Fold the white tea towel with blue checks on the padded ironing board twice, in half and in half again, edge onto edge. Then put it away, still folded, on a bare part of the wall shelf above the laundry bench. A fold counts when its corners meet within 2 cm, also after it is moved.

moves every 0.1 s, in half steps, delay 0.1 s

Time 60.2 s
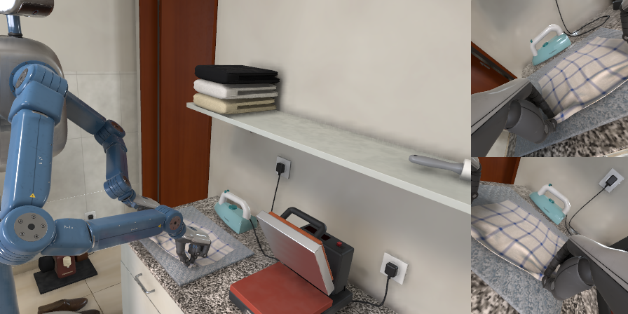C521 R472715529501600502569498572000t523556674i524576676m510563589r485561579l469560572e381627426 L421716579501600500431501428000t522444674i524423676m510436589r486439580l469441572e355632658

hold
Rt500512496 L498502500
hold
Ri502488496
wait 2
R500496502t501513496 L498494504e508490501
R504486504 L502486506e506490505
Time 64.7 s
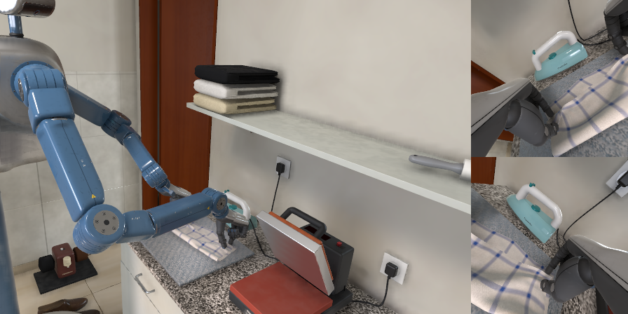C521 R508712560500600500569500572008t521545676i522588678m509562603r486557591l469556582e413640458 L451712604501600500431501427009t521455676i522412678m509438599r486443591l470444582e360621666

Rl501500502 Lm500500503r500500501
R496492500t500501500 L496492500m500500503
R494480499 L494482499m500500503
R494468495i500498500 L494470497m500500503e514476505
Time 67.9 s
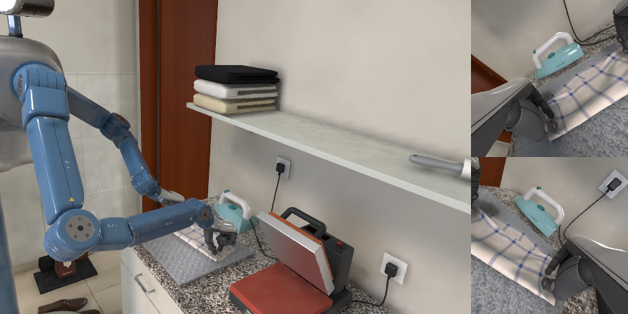C521 R498714551505600506568492573000t521551676i522584678m509562606r486557594l469555585e401638445 L446715598506600506432508428000t521449677i523418678m509438606r486443594l470445585e360624663

R500500504498500502500i499502500 L502500506t501505500
R500502504t500489501i499505500 L503500508498500500500t501509500i499494500e496506498
R500502504498500500500t501492501i500502500 L502500506t501506500i500497500e492510499
R500502504t500490500i499505500 L501500506t501508500i499495500
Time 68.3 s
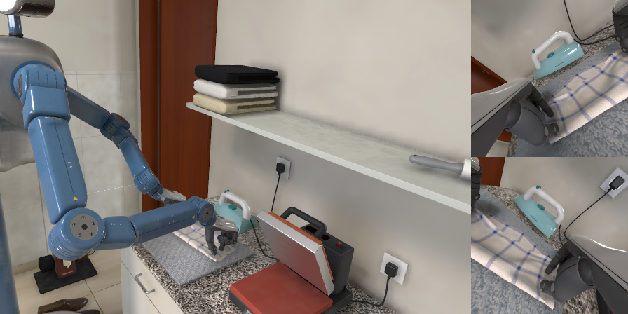C521 R499714552504600505568494573008t521545677i522586678m509562606r486557594l469555585e402638447 L447715599504600504431506428008t521455676i522414678m509438606r486443594l470445585e359624663

R500502504t500493500i499502500 L500500504500500500500t501507501
R500502502498500502500t500491500i499505500 L500498504t501510501i499493500
R500502502i500503500 L502498504498500500500t501508501i500495500
R500502504t501491501i500506500 L502500504t501509501i500494501e498506498
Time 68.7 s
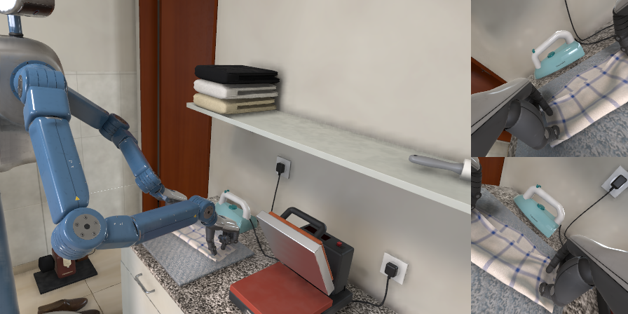C521 R499714553503600503568495573015t521539676i522589678m509562606r486557594l469555585e404638448 L448715600504600504431505427017t522461676i521409678m509438606r486443594l470445585e358625663

R500500504t500493501 L501500506e496510496
R500500504t500491501i499507500 L500500504500500500500t501508500i500495500e498506494
R500502504t500493500i499504500 L500500504t500506500
R500502504500500500500t500491500i499506500 L500500504t500508500i500494500
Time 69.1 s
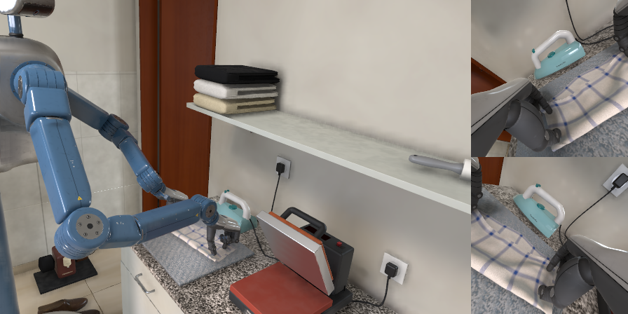C521 R500714554503600503568496573026t521532677i522596678m509562606r486557594l469555585e405638449 L449715601503600503431504427028t522470676i522402678m509438606r486443594l470445585e357626664

R500502504t501494500i500503500 L500500504500500500500t500504500i499497500
Rt501492500i500506500 L502500504t500507500i500495500
R498500504i500504500 L502500504
R500500504t501492500i500506500 L500500504t500507500i500495500
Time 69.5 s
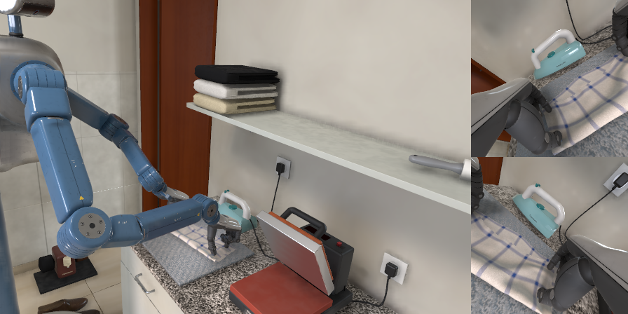C521 R501714555502600503568497573035t521526676i522602678m509562606r486557594l469555585e406639450 L450715602502600502431503427036t522475676i522397678m509438606r486443594l470445585e358625664

R500500504t500495501 L500500504i499496500
R500500502t501493501i500506500 L501498506500500500500t500506501i499495500
R500502502498500500500t500495501i500504500 L502498506t500505501
R500502504t500493500i500505500 L502500504t500506500i500495500
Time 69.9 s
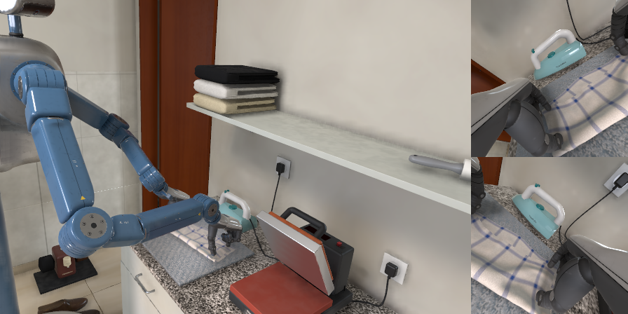C521 R502714556502600503568496573042t522521677i522607678m509562606r486557594l469555585e406639451 L450715603502600502431503427043t522479676i521393678m509438606r486443594l470445585e358625664

R500502504t500495500 L502500504t499504500
R500500504t500493500i500505500 L500500504t500505500i500495500
R500500504t500496500i500503500 L500498504t500503500i500497500
R500500504t500494500i500505500 L500498504t500504500i500495500
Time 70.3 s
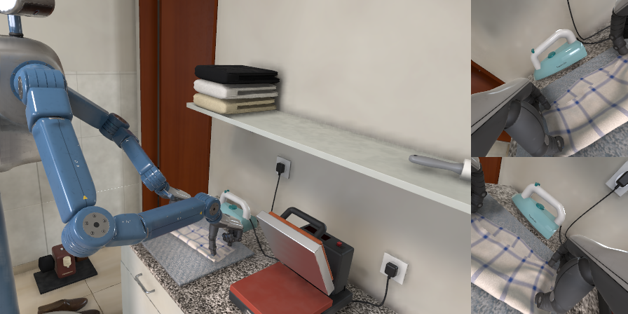C521 R503714556502600501568498573050t522516677i522612678m509562606r486557594l469555585e408639453 L451715604502600502431503427050t521484677i521387678m509438606r486443594l470445585e358625664

R500496502 L500494504i500497500
R498482500 L500482504
R496468500t500504500i500498500 L498468502t500496500i500502500e519470510
R496454500500494500500t500506500i500496500m500500499r500500499l501500499 L498454500500502500500t500494500i500505500m500500499r500500499l500500499e530448518
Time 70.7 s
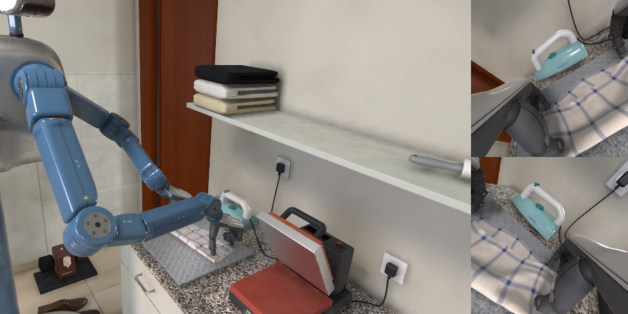C521 R503713557502600501568498573057t522511677i522617678m509562606r486557594l469555585e408639453 L452714605502600502431503427056t521488677i521383678m509438606r486443594l470445585e358624665

R498452498500486500500t500502500i500499500m500500499r500501500l501500500 L496452500500504500500t500498500i500501500m500501500r500500501l501500500e528444520
R500454500500476500500t500502500i500498500m500500499 L492456503500508502500t500498500i500502500r500500501e516456521
R498466500500468500500t500505500i500496500m500500501 L487466507498510502500t500495500i500503500r500500501
R498480500500462500500t500505500m500500501 L481474512498512502500t500495500
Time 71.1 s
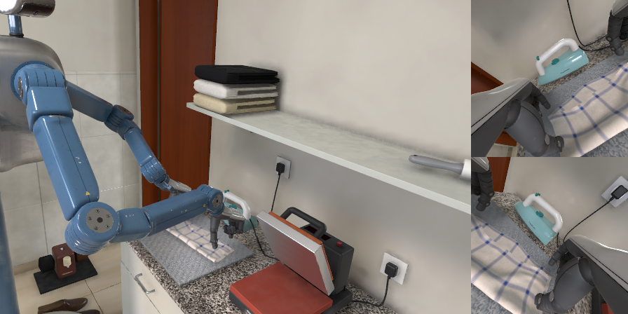C521 R503705557502600501561497579052t522515677i522615678m509562605r486557594l470555585e412633449 L452705605503600502429503430050t521484677i521386678m509439606r486443594l470445584e362614670

R496492500500460502500t500505500i500495500 L473482514498512502500t500495500i500505500m500499500
R496496500500460502500t500504500e533482511 L465486519500512500500t500496500
R496494500502460502500t500504500i500496500 L456486526500512500500t500496500i500504500
R492496501500460502500t500504500 L446488529498512502500t500496500i500503500
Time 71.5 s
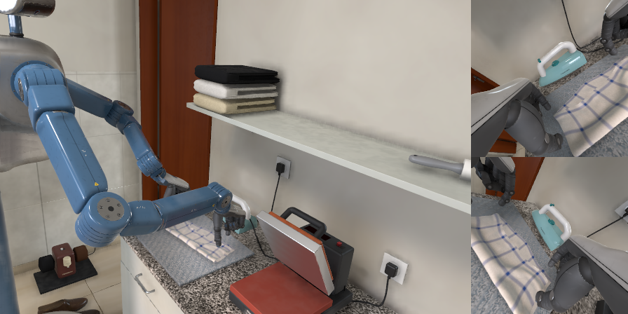C521 R503703557502600501537498593043t522521677i522609678m509562606r486557594l470555585e420626448 L447701607502600502423503436042t521478677i521391678m509438606r486443594l470445585e360610678

R494494501500460500500t500505500i500496500 L442486531498512502500t500496500i500504500
R494496501500460500500t500505500 L439486533498512502500t500495500
R494496501500462502500t500505500i500496500 L435486536500512502500i500504500m500500499r500500499
R494496499500462502500t500501500i500499500 L433486538500512502500t500499500i500501500m500501500
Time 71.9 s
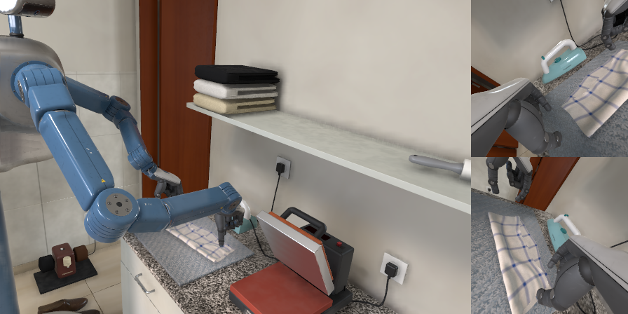C521 R502702557502600502509498600036t522526677i522605678m509562606r486557594l470555585e425624451 L436698614502600501418502443036t521473677i521395678m509438606r486443594l470445585e352607689

R494496501500460500500t500505499i500494499m500500498r500500498l500501499 L433486536498512502500t500498500i500503500m500501500
R494496501498460500500t499502500i499498500m500500499r500499500l500501500 L433486536498512502500t500496500i500504500m500500501e446482555
R494496501498460502500t499504500i499496500m500500501 L433488536500514502500t500495500i500505500
R494496501498460502500t500503500i500497500m500500501r500500501 L439486535500512502500t500495500i500505500
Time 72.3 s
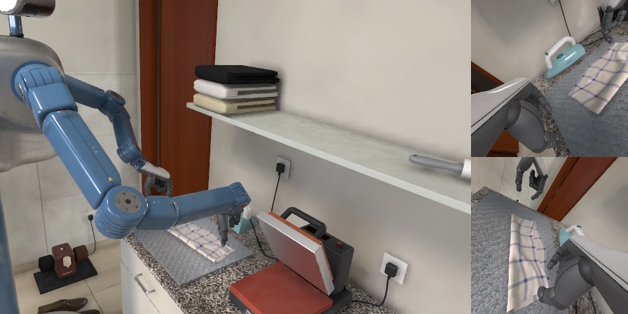C521 R501702557501600502477499597029t521531676i521601678m509562604r486557594l470556584e430625459 L421695622502600501413502451029t521469677i522399678m509439605r486443594l470445585e339602704

R494496501498462500500t500504500i500496500l500499500 L444486531498512502500t500500499i500501500
R494498501498462500500t501504499i501495499m500500499r500501499l501500499 L450486526498512502500t500495499i500506499m500500498r500500499l500500499
R496498500498460500500t500499500i499500500m500501500r500500499l501500500 L456490524498512502500t500501500i500501500m500499500r500500501l499500500
R496496500498460500500t500499500i499500500m500500501 L463494519500512502500t500502501l500500501
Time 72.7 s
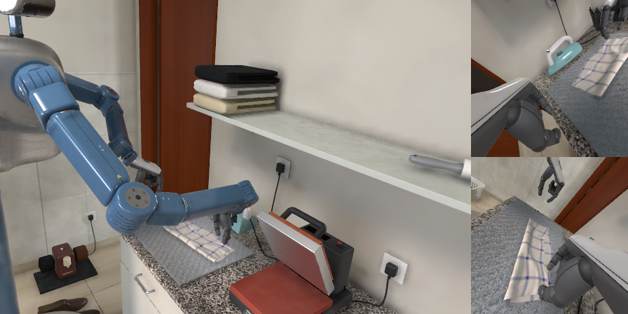C521 R501702557501600502453499588024t522535676i522598678m509562605r486557594l470555585e434625464 L411693627501600500409501459025t521466676i522402678m509438605r486443593l470445584e331598710

R496496500498462500500t500505499i500495499m500500499r500500499l500500499 L471496516500512502500t500496500i500505499m500500499r500500499l500500499
R496496500496468502500t500499500i500500501m500500501r500500501l500499500 L477498512498510500500t500500501i499500500m500500501r500499500l501500500
R496498502496476502500t500500501i500499500 L483498508498508500500t500498500i499501500
R498496500498486500500t500504500i500495499m500500499r500500499l500500499 Li500497500r500500501
